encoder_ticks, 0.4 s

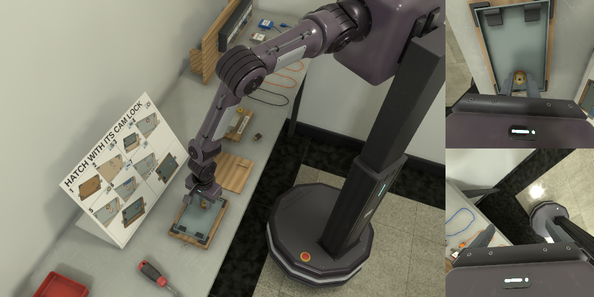R joints 96 80 -120 109 -66 -7 -153, 375 -398 1038, 0 0 -100, -100 0 0, 110. L joints 20 97 -98 87 -12 10 -163, 119 608 899, 0 0 -100, 94 34 0, 25. Torso joints 939. Base. Camera -464 971 2025, 51 -38 -78, -60 -80 1
3142,2961,679,3283,1294,1973,302,110,2274,3150,931,3033,1914,2161,193,25,939,0,0,2048

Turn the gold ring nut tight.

3142,2961,679,3283,1294,1973,303,110,2274,3148,932,3032,1912,2161,193,36,938,0,0,2048
